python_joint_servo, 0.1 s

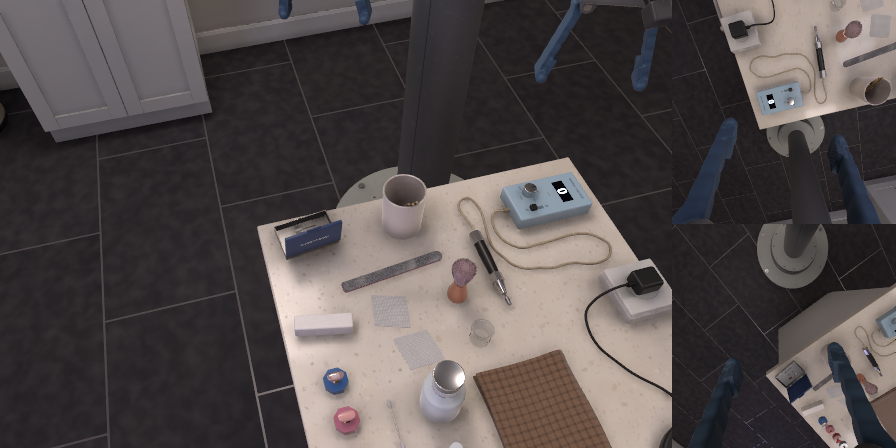R joints 100 38 -84 119 -114 116 -146, 409 -112 1072, -2 4 -100, -16 99 4, 108. L joints 100 64 -85 124 -121 122 -149, 411 282 1060, 0 0 -100, 22 -98 0, 115. Camera 1153 206 1611, -55 -23 -80, -36 93 -2
right.servo_j([1.746, 0.671, -1.459, 2.084, -1.992, 2.033, -2.547])
right.gripper.move(0.108)
left.servo_j([1.750, 1.109, -1.492, 2.161, -2.108, 2.137, -2.593])
left.gripper.move(0.115)

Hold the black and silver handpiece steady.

right.servo_j([1.635, 0.699, -1.410, 1.963, -1.939, 1.925, -2.578])
right.gripper.move(0.072)
left.servo_j([1.643, 1.022, -1.509, 2.062, -2.164, 2.041, -2.450])
left.gripper.move(0.075)
